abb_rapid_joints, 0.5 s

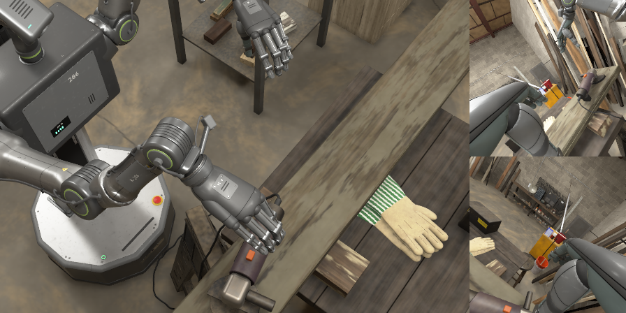R joints 106 14 47 15 -101 13, 827 -56 1414, 20 2 -98, 97 14 20, 114, tips 18 -13 147, 25 124 148, 5 125 149, -15 125 145, -33 123 122. L joints 7 147 119 -13 11 156, 561 331 1323, 39 -16 -91, -83 35 -43, 114, tips 18 13 147, 25 -124 148, 5 -125 149, -15 -125 145, -33 -123 122. Torso joints 670. Camera 1096 -414 2484, -31 37 -87, 78 63 -1
T_ROB_R: MoveAbsJ [105.7,13.9,47.2,15.2,-100.5,13.5], vmax, fine, tool0;
T_ROB_R: g_MoveTo 114.2;
T_ROB_R: Set_thumb [17.7,-12.7,147.0];
T_ROB_R: Set_index [25.1,124.1,148.4];
T_ROB_R: Set_middle [4.7,124.7,149.1];
T_ROB_R: Set_ring [-14.9,125.1,144.7];
T_ROB_R: Set_little [-33.4,123.0,122.4];
T_ROB_L: MoveAbsJ [6.7,146.6,118.6,-13.3,11.0,156.3], vmax, fine, tool0;
T_ROB_L: g_MoveTo 114.2;
T_ROB_L: Set_thumb [17.9,12.6,147.0];
T_ROB_L: Set_index [25.1,-124.1,148.4];
T_ROB_L: Set_middle [4.8,-124.5,149.1];
T_ROB_L: Set_ring [-14.9,-125.3,144.6];
T_ROB_L: Set_little [-33.4,-123.0,122.4];
Set_torso [669.6];

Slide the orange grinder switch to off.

T_ROB_R: MoveAbsJ [86.6,11.6,64.8,16.0,-87.0,9.7], vmax, fine, tool0;
T_ROB_R: Set_thumb [17.7,-12.6,147.0];
T_ROB_L: MoveAbsJ [6.7,146.5,118.6,-13.7,11.1,156.7], vmax, fine, tool0;
